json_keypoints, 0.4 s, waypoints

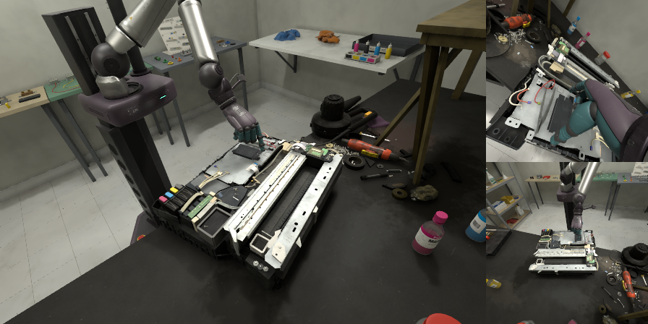R 520 125 122, -1 0 -100, 100 -7 -1, 72, tips 15 -12 123, 15 106 124, 6 44 74, -10 40 66, -21 39 60. Base. Camera 954 -384 583, -53 57 -63, 79 61 -11
{"arm": {"points": [521.5, 125.8, 242.2, 474.3, 128.5, 122.7, 566.0, 121.9, 121.7], "thumb": [15.1, -12.3, 123.0], "index": [15.3, 105.5, 123.7], "middle": [6.1, 43.8, 74.5], "ring": [-10.0, 40.0, 65.9], "little": [-21.3, 38.8, 59.8]}, "base": [0.0, 0.0, 0.000]}

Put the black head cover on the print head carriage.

{"arm": {"points": [521.5, 125.4, 218.8, 474.9, 129.3, 99.1, 566.4, 121.4, 98.5], "thumb": [15.1, -12.2, 123.1], "index": [15.1, 105.3, 123.2], "middle": [6.0, 43.7, 74.8], "ring": [-9.8, 39.9, 66.4], "little": [-21.0, 38.8, 59.7]}, "base": [-0.1, -0.1, 0.000]}
